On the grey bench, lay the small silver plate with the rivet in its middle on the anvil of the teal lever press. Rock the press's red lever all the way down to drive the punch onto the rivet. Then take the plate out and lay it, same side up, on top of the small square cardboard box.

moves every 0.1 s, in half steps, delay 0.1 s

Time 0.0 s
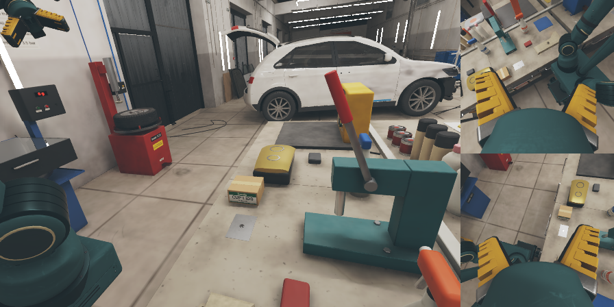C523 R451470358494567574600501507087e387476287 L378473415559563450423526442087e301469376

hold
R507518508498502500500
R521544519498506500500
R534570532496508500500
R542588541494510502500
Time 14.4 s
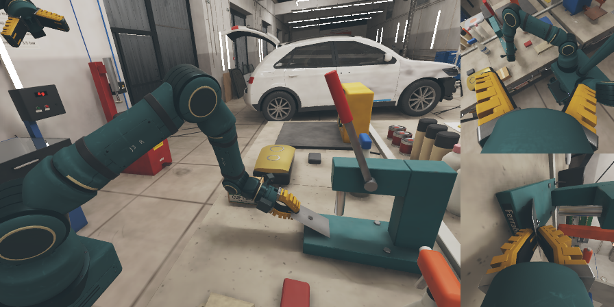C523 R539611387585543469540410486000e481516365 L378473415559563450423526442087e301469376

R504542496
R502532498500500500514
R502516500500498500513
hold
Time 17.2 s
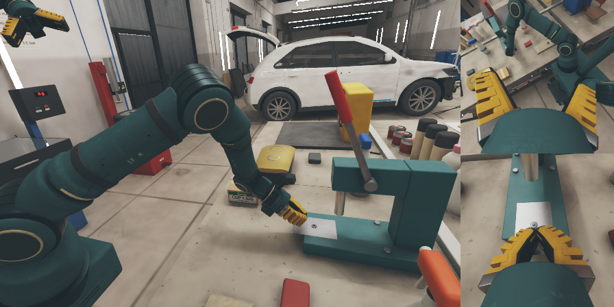C523 R544614383574562475472495404000e488516348 L378473415559563450423526442087e301469376

R504520498
hold
R500500498
hold
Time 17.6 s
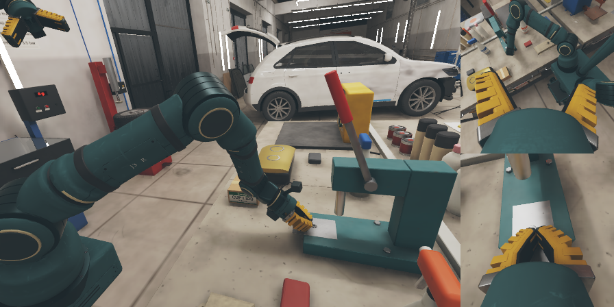C523 R546618382574563475468500405000e489519347 L378473415559563450423526442087e301469376

R500500500
hold
R502500500
R508500496
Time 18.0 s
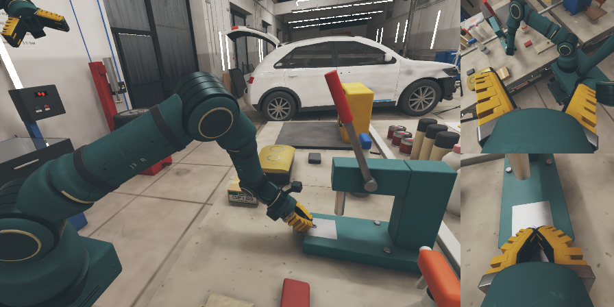C523 R546618382574563476469500405000e489519347 L378473415559563450423526442087e301469376

R518500493
R531502488
R541502482
R545500481
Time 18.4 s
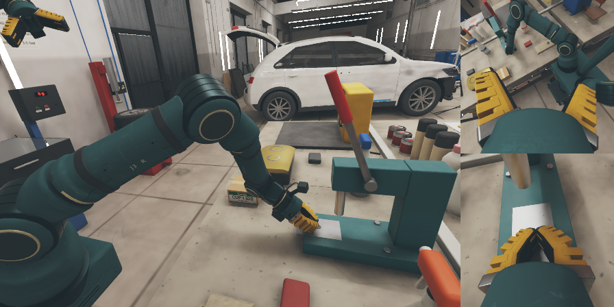C523 R551618380574563476469500405000e490520346 L378473415559563450423526442087e301469376

R547500481
R539502486
R527502490
R514500495
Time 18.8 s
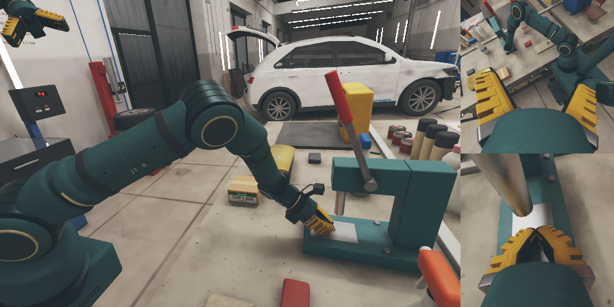C523 R560618377574563476469500405000e491522345 L378473415559563450423526442087e301469376

hold
R500502500
hold
hold
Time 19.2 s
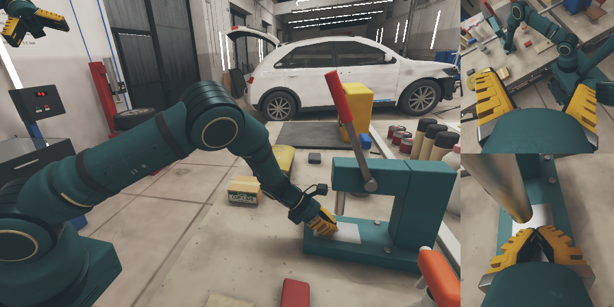C523 R561618376574563476469500405000e491523344 L378473415559563450423526442087e301469376

R488480505
R471458510
R445438521
R424430523500500502540
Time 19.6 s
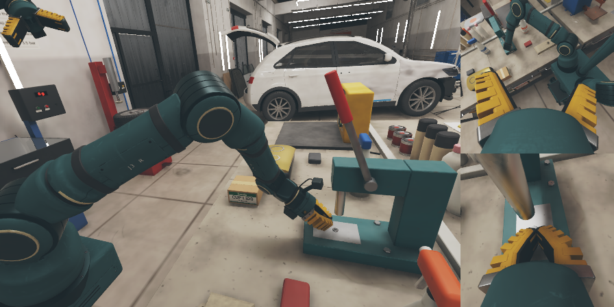C523 R557612377574563476469500405000e490519344 L379473415559563450423526442087e301469376

R422416525502500504540
R431404520502502506540
R451394509502502506540
R468382502502502506532
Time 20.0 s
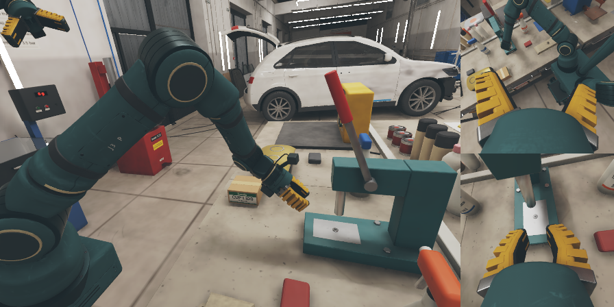C523 R541593382572565477469500405044e480502342 L378473415559563450423526442087e301469376

R480380499502502508500
R484376497502500508500
R486378497502500508500
R486378497504502508500
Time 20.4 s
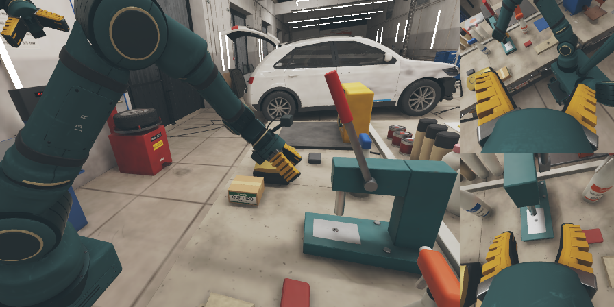C523 R537568381569569478469500405064e467487336 L378473415559563450423526442087e301469376

R486376497503502510500
R488376493501500510500
R493378490502500508500
R501382486504500508500
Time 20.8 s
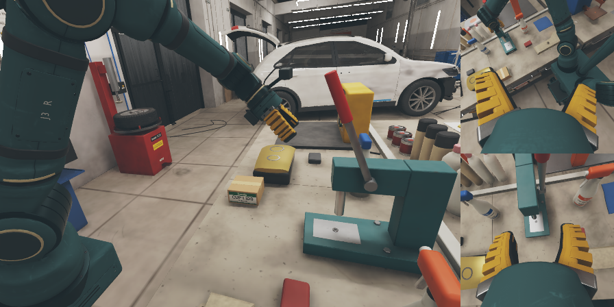C523 R534541380564574479468500405065e454477330 L378473415559563450423526442087e301469376

R515384477503500512500
R532394468503502512500
R555420459503502512500
R567458458503500510460
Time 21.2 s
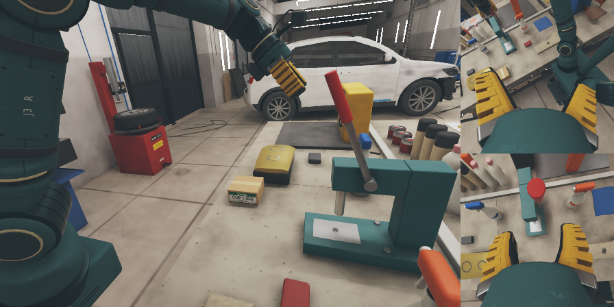C523 R538517375557580481468500405065e448474327 L378473415559563450423526442087e301469376

R564500466502500506460
R552528477500500502460
R535534488e526516498
R525526491500500498460
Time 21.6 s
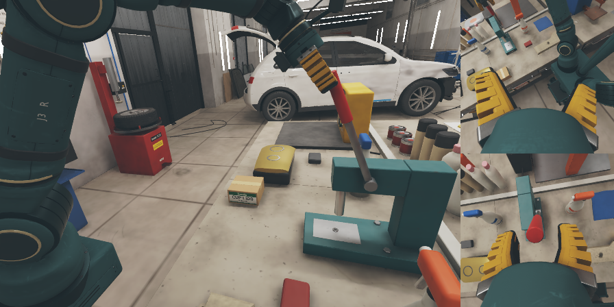C523 R551518369554582482468500405049e455477328 L378473415559563450423526442087e301469376

R514512493500500498464
R504506496
hold
hold
